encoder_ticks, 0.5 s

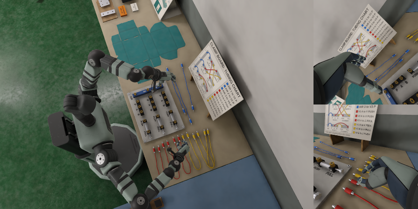R joints 117 73 43 109 12 -8 -36, 512 -239 879, 1 71 -70, 100 -1 0, 7, tips 13 25 103, 14 53 104, 5 36 62, -9 34 55. L joints 155 9 52 87 58 -29 -13, 528 67 1149, 0 0 -100, -100 0 0, 81, tips 13 10 103, 18 -89 104, 3 -89 105, -11 -90 102. Torso joints 659. Base. Camera 325 -483 2408, 8 33 -94, 94 -34 -4
3381,2880,2537,3291,2187,1957,1637,7,13,25,103,14,53,104,5,36,62,-9,34,55,3813,2151,2635,3037,2706,1714,1898,81,13,10,103,18,-89,104,3,-89,105,-11,-90,102,659,0,0,2048

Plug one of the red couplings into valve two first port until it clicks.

3318,2856,2522,3269,2110,1973,1631,12,13,21,104,13,57,105,5,36,63,-9,34,55,3813,2151,2636,3037,2707,1714,1898,81,13,10,103,18,-89,104,3,-89,105,-11,-90,102,659,0,0,2048
